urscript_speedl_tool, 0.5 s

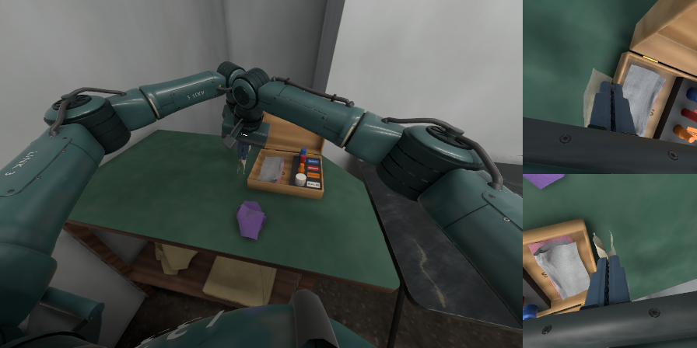R -56 280 437, -18 93 32, -97 -22 11, 2. L -44 282 558, 14 93 33, 99 -11 -11, 2. Base. Head 13 39. Camera 405, 0 63 78, 100 0 0

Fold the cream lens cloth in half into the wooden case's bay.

speedl(in_tool([-0.036, -0.007, 0.038, 0.01, -0.07, 0.19]), a=5) # right
rq_move(248) # right
speedl(in_tool([0.031, 0.018, 0.043, -0.07, 0.03, 0.17]), a=5) # left
rq_move(247) # left
set_base([0.000, 0.000, 0.000])
set_head([0.00, 0.00])
